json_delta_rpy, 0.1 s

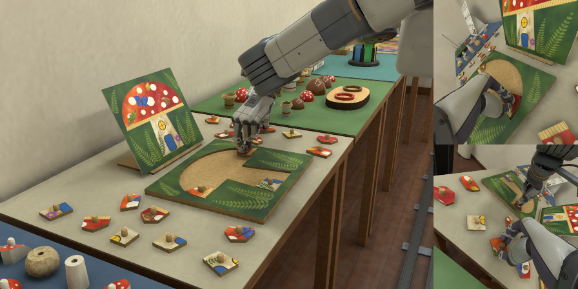R 556 -252 28, 0 0 -100, -24 97 0, 20, tips 15 28 124, 24 64 125, 6 62 125, -10 40 66, -21 40 59. L 512 -54 34, 2 1 -100, -25 -97 -1, 3, tips 15 -35 124, 24 -51 126, 7 -56 126, -10 -41 61, -22 -40 55. Base. Camera -39 885 483, 52 -76 -38, -83 -56 -2

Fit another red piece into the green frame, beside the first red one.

{"right": {"position": {"x": 0.0, "y": -0.4, "z": -1.0}, "grip": 0.13, "thumb": {"thumb_x": 0.1, "thumb_y": 2.0, "thumb_z": 0.0}, "index": {"index_x": 0.0, "index_y": -1.5, "index_z": 0.1}, "middle": {"middle_x": -0.1, "middle_y": -1.4, "middle_z": -0.2}}, "left": {"position": {"x": -0.8, "y": -1.2, "z": -0.5}, "grip": 0.01}}
